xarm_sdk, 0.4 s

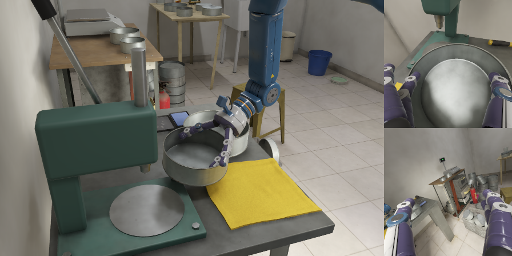R 578 -306 1123, 73 69 -5, 64 -70 -30, 126, tips 0 -75 146, 12 74 147, -12 74 147. L 359 580 915, -22 83 -51, 97 24 -3, 126, tips 0 86 139, 12 -98 132, -12 -63 150. Camera -305 826 1363, 83 -28 -48, -31 -95 2
right.set_servo_cartesian([577.6, -305.7, 1122.7, -100.2, -72.0, -36.8])
right.set_gripper_position(850)
right.move_thumb(0.0, -74.9, 145.6)
right.move_index(11.5, 73.7, 146.7)
right.move_middle(-11.5, 73.7, 146.7)
left.set_servo_cartesian([359.4, 579.5, 915.2, -176.2, -59.1, 100.7])
left.set_gripper_position(850)
left.move_thumb(0.0, 85.9, 139.1)
left.move_index(11.5, -98.2, 132.4)
left.move_middle(-11.5, -63.4, 149.7)

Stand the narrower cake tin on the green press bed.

right.set_servo_cartesian([577.4, -305.7, 1122.6, -100.4, -72.0, -36.8])
left.set_servo_cartesian([345.0, 606.2, 909.1, -173.9, -59.0, 98.5])
left.set_gripper_position(849)
left.move_thumb(0.0, 107.6, 122.1)
left.move_index(11.5, -97.9, 132.6)
left.move_middle(-11.5, -94.0, 135.2)
